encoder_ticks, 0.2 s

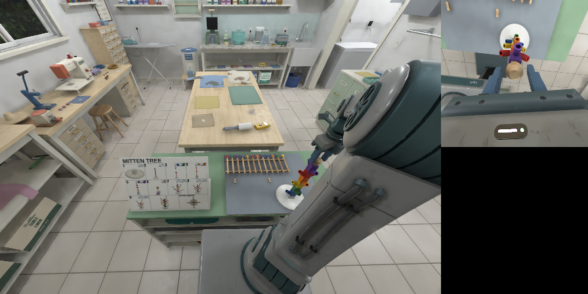R joints 39 5 1 115 0 60 130, 372 -243 1150, 0 0 -100, 22 -98 0, 46. Torso joints 592. Base. Camera 4 149 1604, 69 -1 -72, -1 -100 0
2494,2109,2062,3353,2048,2729,3522,46,592,0,0,2048

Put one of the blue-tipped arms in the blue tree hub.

2492,2099,2061,3320,2053,2776,3509,23,592,0,0,2048
